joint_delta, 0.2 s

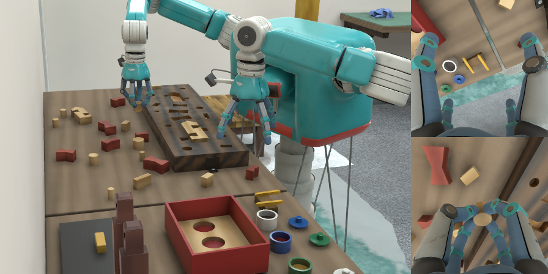R joints 109 67 -99 112 -73 75 103, 440 -250 100, 0 -1 -100, -75 66 0, 19, tips 0 -11 122, 16 0 122, 0 21 123, -15 0 122. L joints 84 76 -55 113 -75 101 -31, 418 282 183, 0 0 -100, 0 -100 0, 126, tips 0 73 123, 73 0 123, 0 -73 123, -73 0 123. Torso joints 318. Base. Camera 1116 1192 599, -51 -78 -36, -85 53 3

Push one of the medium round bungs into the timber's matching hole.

R507418520484505498540485t500528478i461502465m500457461r540502463 B500500500
